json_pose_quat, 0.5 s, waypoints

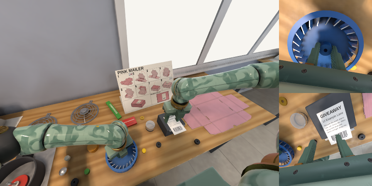R 355 -279 940, 0 1 -100, -19 -98 -1, 51. L 329 -2 829, 1 0 -100, 27 -96 0, 27. Base. Camera 143 -29 1384, 70 -25 -67, -34 -94 0
{"right": {"position": [0.355, -0.279, 0.940], "rotation": [0.005, -0.996, 0.093, -0.001], "gripper": 0.051}, "left": {"position": [0.329, -0.002, 0.829], "rotation": [0.001, -0.991, -0.135, -0.005], "gripper": 0.027}, "base": [0.000, 0.000, 0.000]}

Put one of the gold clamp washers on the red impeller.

{"right": {"position": [0.438, -0.219, 0.939], "rotation": [0.001, -0.966, -0.259, -0.002]}, "left": {"position": [0.329, -0.002, 0.928], "rotation": [0.000, -0.988, -0.152, -0.002], "gripper": 0.000}, "base": [0.000, 0.000, -0.001]}
